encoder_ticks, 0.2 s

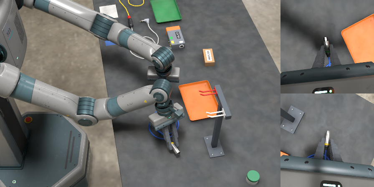R joints 46 -3 5 78 -24 -110 46, 748 -327 39, 17 -30 -94, -86 -50 0, 18. L joints 67 -11 -53 48 36 -107 -52, 720 -53 38, 3 17 -99, 99 -11 1, 18. Torso joints 684. Camera 690 -1179 1429, -4 62 -78, 100 2 -4
2572,2018,2109,2936,1771,792,2573,18,2808,1924,1442,2596,2462,835,1460,18,684

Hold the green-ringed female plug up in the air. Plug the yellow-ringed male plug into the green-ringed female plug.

2588,2042,2085,2967,1835,770,2428,0,2803,1964,1420,2724,2486,818,1341,0,684
